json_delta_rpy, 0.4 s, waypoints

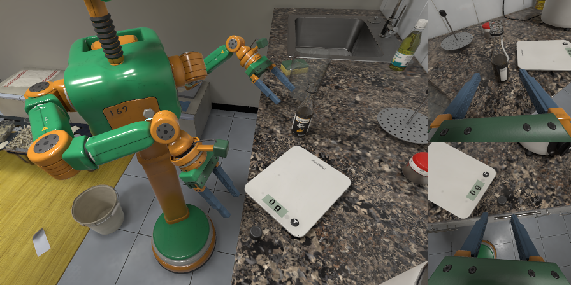R 408 156 1122, 39 39 -83, 70 -71 -1, 46. L 131 462 1152, 78 41 -47, 46 -89 0, 80. Camera 647 57 1597, -65 20 -73, 34 94 -5

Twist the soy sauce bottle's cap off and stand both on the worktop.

{"done": true}
